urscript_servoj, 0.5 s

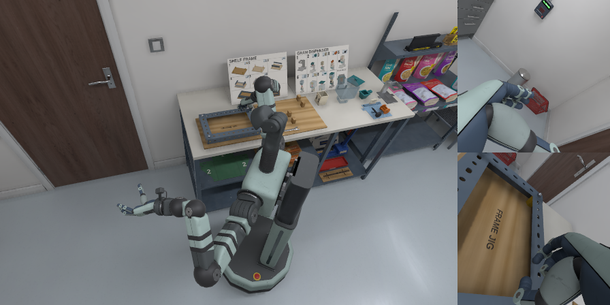R joints 154 18 -80 114 -66 -20 -49, 325 -494 921, -1 1 -100, 99 15 -1, 13, tips 14 22 90, 14 58 92, 6 36 63, -8 34 55. L joints 159 83 79 125 85 21 61, 462 395 1182, 93 -38 -5, -34 -88 34, 81, tips 13 10 103, 18 -89 104, 3 -89 105, -11 -90 102. Torso joints 599. Base. Camera -40 750 2081, 22 -60 -77, -92 -39 4
servoj([2.6803, 0.3154, -1.3884, 1.9833, -1.1576, -0.3494, -0.8532]) # right
rq_move(215) # right
set_thumb([0.014, 0.022, 0.090]) # right
set_index([0.014, 0.058, 0.092]) # right
set_middle([0.006, 0.036, 0.063]) # right
set_ring([-0.008, 0.034, 0.055]) # right
servoj([2.7687, 1.4417, 1.3847, 2.1753, 1.4799, 0.3598, 1.0619]) # left
rq_move(0) # left
set_thumb([0.013, 0.010, 0.103]) # left
set_index([0.018, -0.089, 0.104]) # left
set_middle([0.003, -0.089, 0.105]) # left
set_ring([-0.011, -0.090, 0.102]) # left
set_torso([0.599])
set_base([0.000, 0.000, 0.0000])

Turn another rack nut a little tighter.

servoj([2.6778, 0.3144, -1.3846, 1.9822, -1.1551, -0.3471, -0.8488]) # right
rq_move(214) # right
set_thumb([0.015, 0.022, 0.090]) # right
set_ring([-0.008, 0.034, 0.056]) # right
servoj([2.7648, 1.4408, 1.3820, 2.1722, 1.4749, 0.3624, 1.0595]) # left
set_base([0.041, 0.052, -0.1494])
